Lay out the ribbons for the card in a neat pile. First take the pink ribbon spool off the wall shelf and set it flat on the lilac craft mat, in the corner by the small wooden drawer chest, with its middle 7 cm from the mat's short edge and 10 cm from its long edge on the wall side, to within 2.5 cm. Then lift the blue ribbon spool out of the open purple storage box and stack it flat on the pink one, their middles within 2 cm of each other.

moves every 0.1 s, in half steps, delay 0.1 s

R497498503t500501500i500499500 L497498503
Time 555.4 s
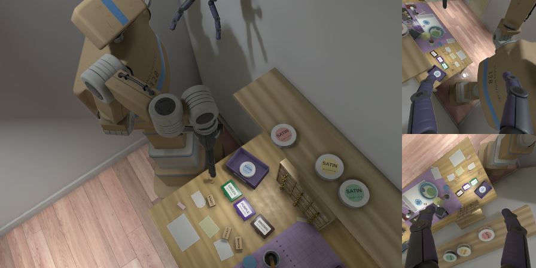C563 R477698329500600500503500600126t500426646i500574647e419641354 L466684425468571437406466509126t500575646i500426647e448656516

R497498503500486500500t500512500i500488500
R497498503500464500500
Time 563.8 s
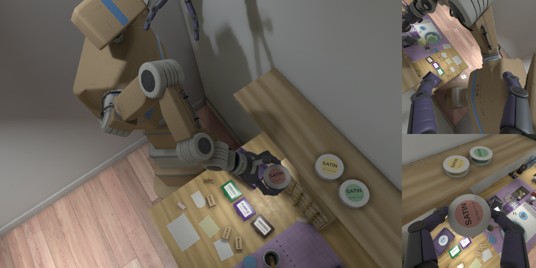C563 R522731314572569492489500401070t500454646i500540646e448658362 L451666410468571437406466509126t500575646i500426647e440649501

R541566444497524497500e554568483
R546572453497524497500e556582492
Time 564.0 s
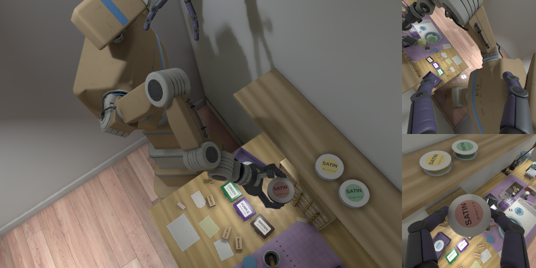C563 R525738305571569486480500402070t500454646i500540646e452663358 L451666410468571437406466509126t500575646i500426647e440649501

R549574456497524497500e550586491
R547570457497522497500e545590488
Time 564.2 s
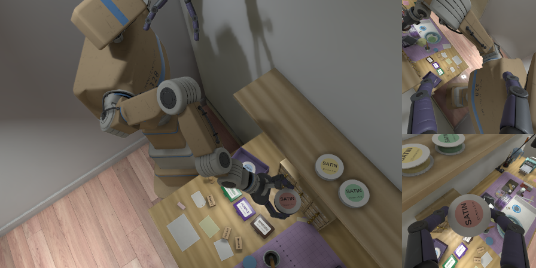C563 R530746299570569479472500404070t500454646i500540646e458671357 L452666410468571437406466509126t500575646i500426647e440649501

R543566461499520496500e537586484
R538558467499518496500e527578485
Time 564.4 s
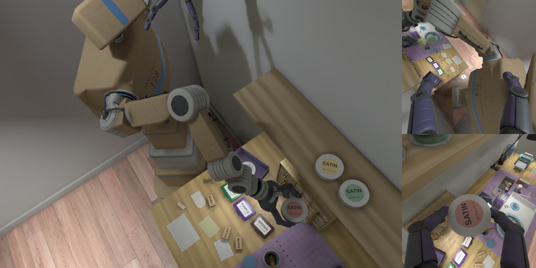C563 R535754294568568473464500407070t500454646i500540646e462680355 L452666410468571437406466509126t500575646i500426647e440649501

R527540477497514497500e519564492
R518526487499510498500e513550494
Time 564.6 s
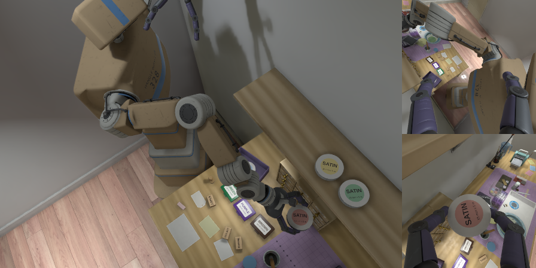C563 R540761289567568469458500409070t500454646i500540646e465687353 L451666410468571437406466509126t500575646i500426647e440649501

R509510498
hold
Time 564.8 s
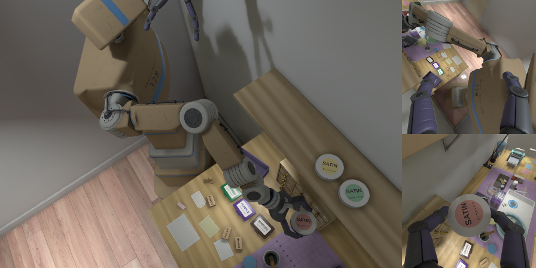C563 R542764287566567466454500411070t500454646i500540646e466692353 L451666410468571437406466509126t500575646i500426647e440649501

hold
hold
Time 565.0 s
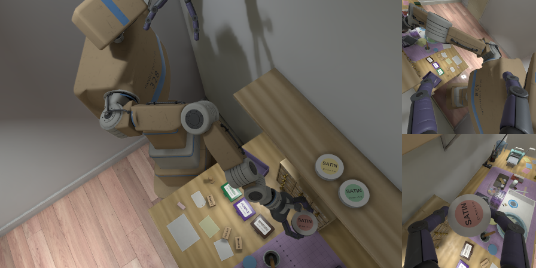C563 R543765287566567466454500411070t500454646i500540646e467693353 L451666410468571437406466509126t500575646i500426647e440649501

hold
hold
R497498503 L497500503
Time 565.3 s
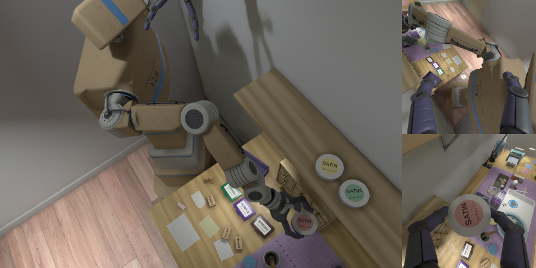C563 R543765287566567466454500411070t500454646i500540646e467693353 L451666410468571437406466509126t500575646i500426647e440649501

R495502504 L495504504
R495508504e504528505 L495512504e503514500
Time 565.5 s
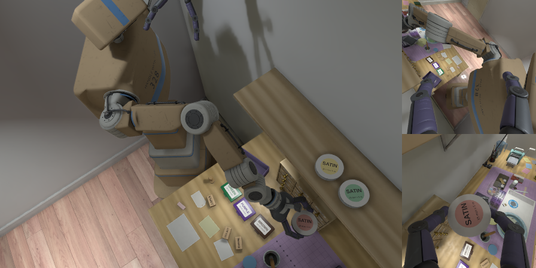C563 R543765287566567466454500411070t500454646i500540646e467693353 L452666410468571437406466509126t500575646i500426647e440649501

R498514504e505542509 L497518505e500524500
R498522504e505548506 L497524505e500530497
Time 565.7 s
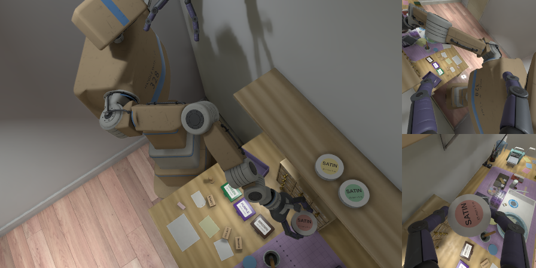C563 R542766287566567466454500411070t500454646i500540646e467695353 L451667410468571437406466509126t500575646i500426647e441650502

R497526503e503548503 L497528503e502534499
R497534503e503554503 L496538501e503542500
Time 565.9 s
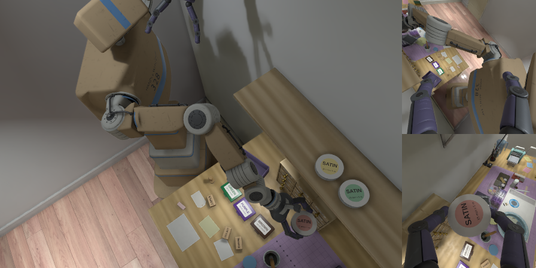C563 R543769287566567466454500411070t500454646i500540646e467700354 L452670411468571437406466509126t500575646i500426647e440653502

R497540503e503558503 L495542504e503544500
R497546503e504562502 L495546504e505546503
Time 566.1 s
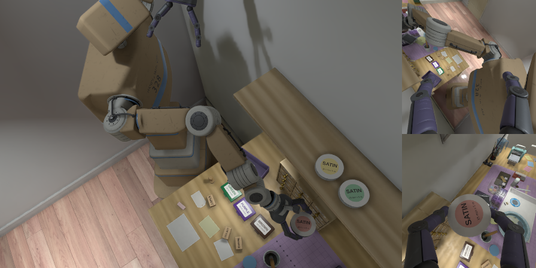C563 R543773287566567466454500411070t500454646i500540646e468705355 L452674410468571437406466509126t500575646i500426647e440657503

R497548503e504564502 L495550504e507546505
R497542503e503558500 L498546504e507544502
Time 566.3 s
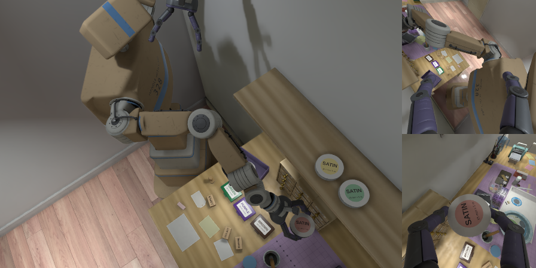C563 R543779287566567466454500411070t500454646i500540646e468712356 L451680410468571437406466509126t500575646i500426647e441662503

R497536503e503552500 L498540504e504542499
R495536504e503550500 L495538504e503542497
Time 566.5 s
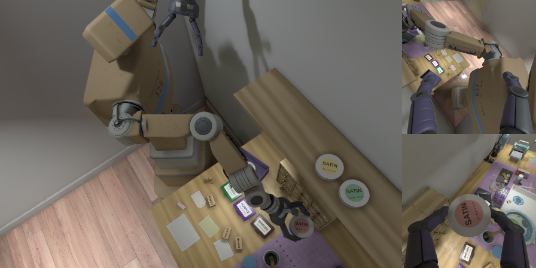C563 R543784287566567466454500411070t500454646i500540646e468718356 L451685410468571437406466509126t500575646i500426647e441666504

R495536504e502550499 L495538504e503542497
R497532503e502548499 L497534503e502540496
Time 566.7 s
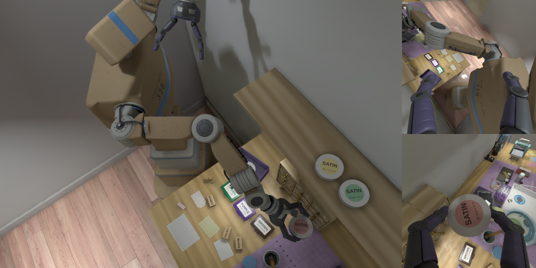C563 R543788287566567466454500411070t500454646i500540646e469723357 L451690410468571437406466509126t500575646i500426647e441671504

R497536503e502550499 L497536503e503542497
R497536503e502548499 L497538503e503542497
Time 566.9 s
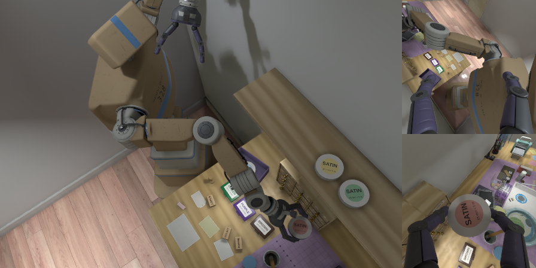C563 R543793287566567466454500411070t500454646i500540646e469728357 L452694410468571437406466509126t500575646i500426647e441675504

R497538503e502550499 L497540503e504544499
R497536503e502550499 L495538504e503544497
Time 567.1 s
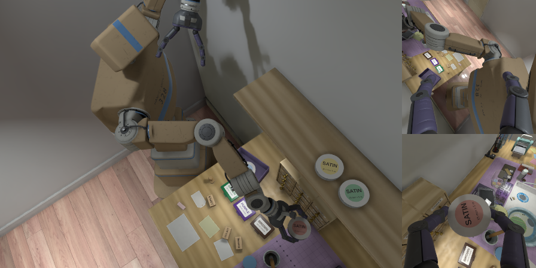C563 R543797287566567466454500411070t500454646i500540646e469733357 L452698410468571437406466509126t500575646i500426647e441679504

R497538503e502552499 L495540504e503544497
R497538503e502552499 L497540503e503544497
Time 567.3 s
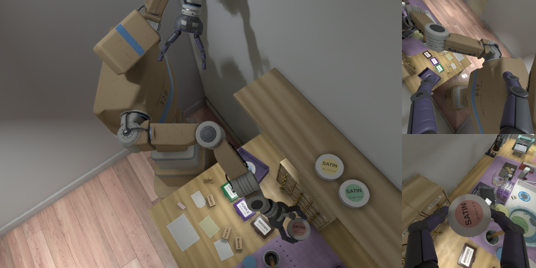C563 R543802287566567466454500411070t500454646i500540646e469738358 L451702410468571437406466509126t500575646i500426647e441684504

R497536503e502550499 L497538503e505544496
R497538503e502552499 L497540503e506544498
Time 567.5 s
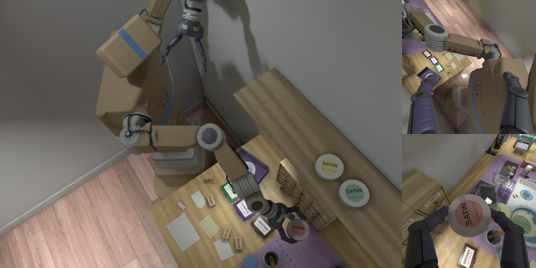C563 R543806287566567466454500411070t500454646i500540646e469743358 L451707410468571437406466509126t500575646i500426647e441688505

R497534503e502546499 L497536503e503542497
R497538503e502550499 L498540504e504544499
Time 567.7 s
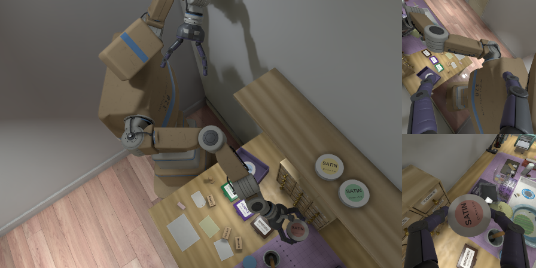C563 R543811287566567466454500411070t500454646i500540646e469749358 L451711410468571437406466509126t500575646i500426647e441693505

R497538503e502550499 L497540505e506544498
R497538503e502548499 L497538503e506542498
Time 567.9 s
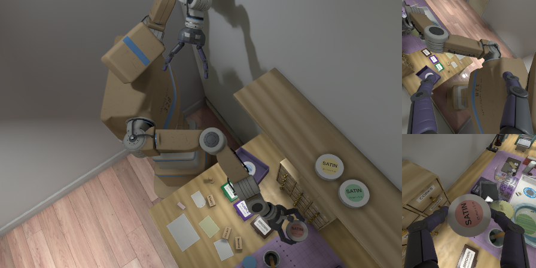C563 R543815287566567466454500411070t500454646i500540646e470754358 L452716410468571437406466509126t500575646i500426647e441697505

R497536503e502548499 L497538503e504542499
R497536503e502548499 L497540503e503544497
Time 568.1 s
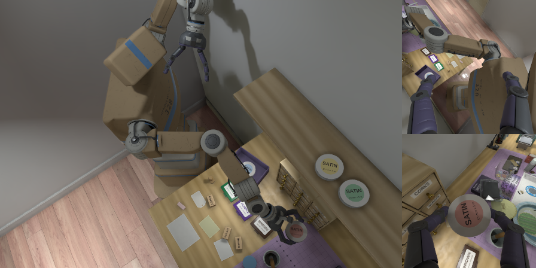C563 R543820287566567466454500411070t500454646i500540646e470758359 L452720410468571437406466509126t500575646i500426647e441701505

R497538503e502550499 L497540503e504544499
R497538503e502550499 L497540503e506544498
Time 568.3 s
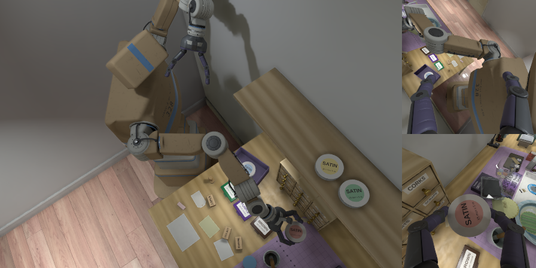C563 R543824287566567466454500411070t500454646i500540646e470764359 L452725410468571437406466509126t500575646i500426647e441706505

R498534501e502548499 L498538504e506544498
R497536503e502550499 L497538503e504544499
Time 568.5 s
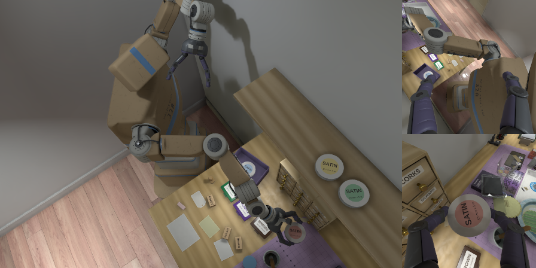C563 R542829287566567466454500411070t500454646i500540646e470769359 L452729410468571437406466509126t500575646i500426647e442710505

R497540503e503552500 L497540503e504544499
R497538503e503552500 L497540503e506544498
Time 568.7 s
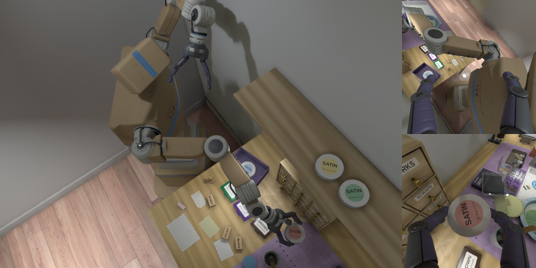C563 R543833287566567466454500411070t500454646i500540646e471774360 L452734410468571437406466509126t500575646i500426647e442715505

R498534501e504548499 L497536503e507542499
R497536503e503548497 L497538503e506542500
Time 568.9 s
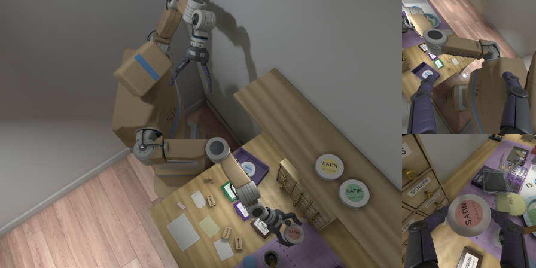C563 R543838287566567466454500411070t500454646i500540646e471779360 L452738410468571437406466509126t500575646i500426647e442719505

R497538503e504548499 L497538503e506542500
R497536503e503548500 L498536504e506542500
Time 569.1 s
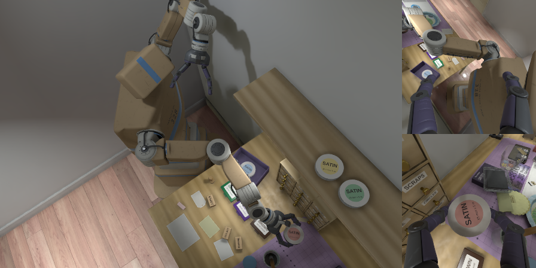C563 R543842287566567466454500411070t500454646i500540646e471784360 L452743410468571437406466509126t500575646i500426647e442723505

R497534503e504548499 L498538504e506542500
R497534503e504550499 L497538503e506542500
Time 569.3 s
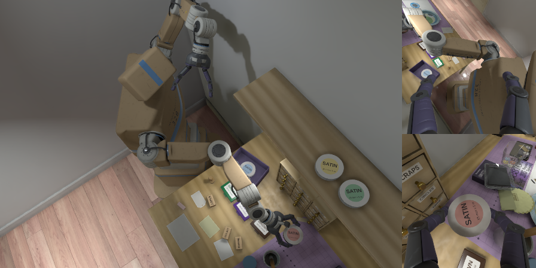C563 R543846287566567466454500411070t500454646i500540646e472789361 L452747410468571437406466509126t500575646i500426647e442728506

R498534501e504548499 L497536503e506542498
R498538501e504552499 L497540503e507544499
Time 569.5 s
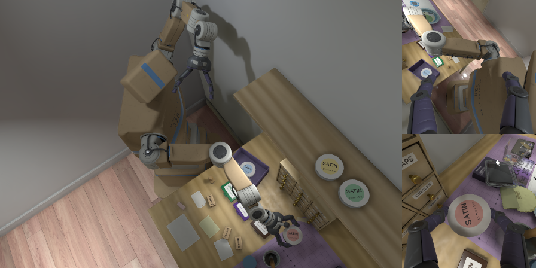C563 R542850288566567466454500411070t500454646i500540646e472794361 L452751410468571437406466509126t500575646i500426647e442732506

R497536503e503552500 L497538503e507542499
R497536503e504552502 L495536504e506540500
